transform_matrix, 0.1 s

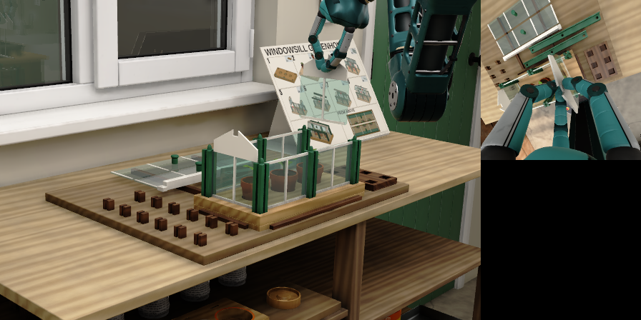R 424 -164 1183, 35 1 -94, -81 -51 -31, 0, tips 0 -5 153, 9 5 152, -6 3 152. Base. Camera -433 1129 1380, 62 -75 -25, -77 -64 3
matrix: 0.480 -0.805 0.347 0.424 -0.861 -0.508 0.014 -0.164 0.166 -0.306 -0.938 1.183; gripper: 0.000; thumb: 0.000 -0.005 0.153; index: 0.009 0.005 0.152; middle: -0.006 0.003 0.152
base: 0.000 0.000 0.000

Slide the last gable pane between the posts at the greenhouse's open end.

matrix: 0.420 -0.842 0.339 0.414 -0.891 -0.453 -0.019 -0.177 0.169 -0.294 -0.941 1.166; gripper: 0.021; thumb: 0.000 0.017 0.138; index: -0.016 -0.009 0.132; middle: 0.018 -0.011 0.132
